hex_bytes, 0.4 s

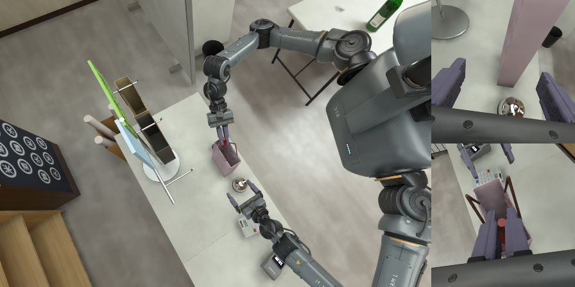R 85 843 267, 21 62 -76, -96 0 -27, 12. L 158 945 79, -45 53 72, 84 -1 54, 94. Base. Camera 1186, 6 96 29, 100 -6 0

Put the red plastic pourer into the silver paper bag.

6DF7FF8E78117CF806B5A800800800800800800000800800800
